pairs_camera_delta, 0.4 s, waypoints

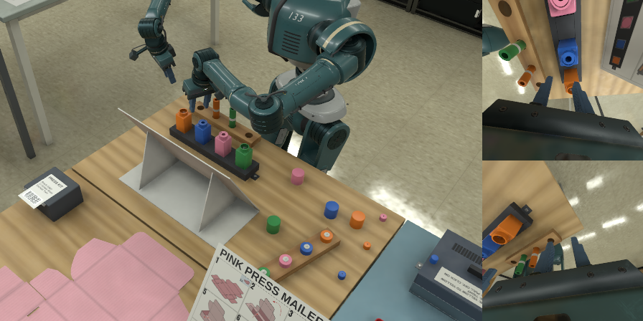R -247 -292 1782, 20 61 77, -49 -62 61, 33. L -137 -178 1675, -15 57 81, -87 30 -38, 39. Base. Camera 2050, 4 -71 -70

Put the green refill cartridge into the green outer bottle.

R: position x=+0 y=+0 z=+0 | L: position x=+93 y=-22 z=+45 rotation rx=-9.0 ry=+3.3 rz=-4.0 | base forward=+0 left=+0 turn_left=+0.0
